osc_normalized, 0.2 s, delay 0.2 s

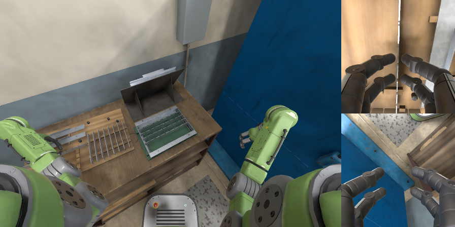R 384 -410 107, 0 0 -100, 22 97 0, 40, tips 18 -28 146, 18 28 147, -18 28 147, -18 -28 147. L 359 629 61, 0 0 -100, 90 44 0, 8, tips 19 12 146, 18 -12 147, -18 -11 146, -18 12 146. Base. Head 0 53. Camera 97 10 765, 60 0 -80, 0 -100 1

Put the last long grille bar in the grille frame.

[0.000, 0.000, 0.000, 0.000, 0.000, 0.000, 0.36, 0.000, 0.000, 0.000, 0.000, 0.000, 0.000, 0.000, 0.000, 0.000, 0.000, 0.000, 0.000, 0.000, -0.002, -0.029, 0.000, 0.000, 0.000, 0.87, 0.000, 0.000, 0.000, 0.000, 0.000, 0.000, 0.000, 0.000, 0.000, 0.000, 0.000, 0.000, 0.000, 0.000, 0.000, 0.000, 0.000]
